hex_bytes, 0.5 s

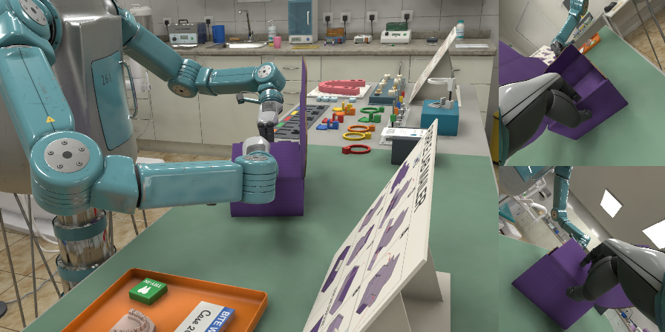R 9 353 926, 17 71 68, -4 -69 73, 34, tips 15 13 124, 15 81 125, 6 43 74. L 26 398 1170, -1 98 -21, 3 21 98, 0, tips 16 -35 123, 17 -53 125, 7 -45 63. Base. Camera 1300, -2 34 94, 100 5 0

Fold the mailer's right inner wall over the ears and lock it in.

81E843955C359288DB94A7FE7D08007FF83A7FF800800800800800800800800800FFF800800800800800800800800800800800800
